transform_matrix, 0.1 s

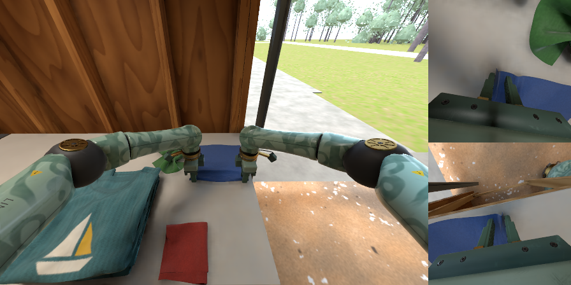R 614 -126 833, 5 0 -100, -100 0 -5, 23. L 617 83 833, 4 0 -100, 100 0 4, 22. Base. Head 0 36. Camera 180 0 1319, 82 0 -58, 0 -100 0
right matrix: -0.003 -0.999 0.047 0.614 -1.000 0.003 0.003 -0.126 -0.003 -0.047 -0.999 0.833; gripper: 0.023
left matrix: 0.001 0.999 0.043 0.617 1.000 -0.001 0.000 0.083 0.000 0.043 -0.999 0.833; gripper: 0.022
base: 0.000 0.000 0.000
head: -0.001 0.620

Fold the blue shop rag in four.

right matrix: -0.002 -0.999 0.054 0.619 -1.000 0.003 0.005 -0.126 -0.005 -0.054 -0.999 0.830; gripper: 0.019
left matrix: -0.001 0.999 0.049 0.622 1.000 0.001 0.000 0.084 0.000 0.049 -0.999 0.825; gripper: 0.019
